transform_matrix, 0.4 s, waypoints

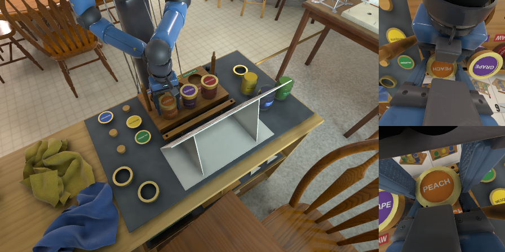R 481 -134 64, 77 -15 -62, -19 -98 0, 73. L 482 -134 119, 0 0 -100, 23 97 0, 70. Base. Camera 974 -313 723, -48 26 -84, 53 85 -4
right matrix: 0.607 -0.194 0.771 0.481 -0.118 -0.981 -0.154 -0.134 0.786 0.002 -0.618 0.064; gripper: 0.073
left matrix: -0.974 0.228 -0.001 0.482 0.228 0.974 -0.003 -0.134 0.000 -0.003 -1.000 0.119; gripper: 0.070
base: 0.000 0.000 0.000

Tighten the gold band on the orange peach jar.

right matrix: 0.609 -0.171 0.775 0.482 -0.104 -0.985 -0.137 -0.133 0.787 0.003 -0.618 0.063; gripper: 0.088
left matrix: -0.968 0.251 -0.004 0.481 0.251 0.968 0.001 -0.133 0.004 0.000 -1.000 0.118; gripper: 0.084
